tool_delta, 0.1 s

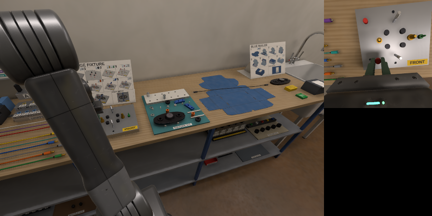R -348 522 537, -5 98 20, 96 -1 28, 16. Camera 627, 0 63 77, 100 0 0

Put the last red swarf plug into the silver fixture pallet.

R489468499501500500492
